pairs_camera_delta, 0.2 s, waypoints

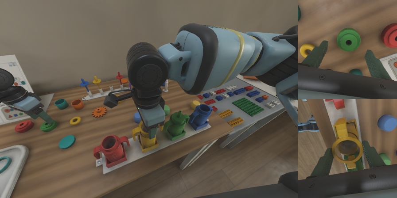R -4 89 330, 1 72 70, -38 -64 67, 61. L -472 86 439, 0 73 69, -96 -20 21, 79. Base. Head -7 43. Camera 1286, 0 -73 -68

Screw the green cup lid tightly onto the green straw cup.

R: position x=-3 y=+5 z=+6 rotation rx=+0.0 ry=-0.8 rz=-0.7 grip=-4 | L: position x=-3 y=+18 z=+13 rotation rx=-0.1 ry=+0.0 rz=+0.0 | base forward=+0 left=+0 turn_left=+0.0 | head pan=+0.0 tilt=+0.1
